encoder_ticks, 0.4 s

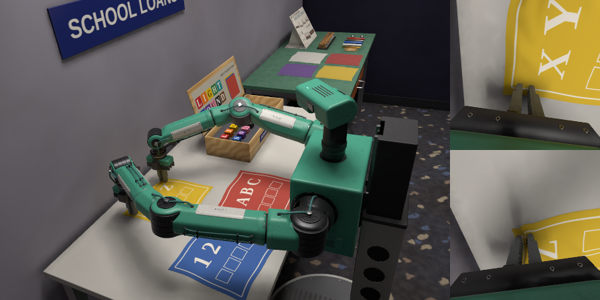R joints 103 4 -125 46 -56 76 -56, 780 -79 14, 0 0 -100, -100 1 0, 11. L joints 93 16 -96 51 95 -88 -56, 780 150 16, 0 0 -100, -100 1 0, 11. Torso joints 462. Base. Camera -70 1022 961, 37 -77 -52, -91 -40 -7
3221,2098,625,2570,1407,2913,1412,11,3107,2231,953,2627,3133,1049,1410,11,462,0,0,2048

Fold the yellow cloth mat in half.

3219,2096,625,2566,1407,2916,1411,5,3110,2222,956,2611,3134,1044,1403,52,461,0,0,2048
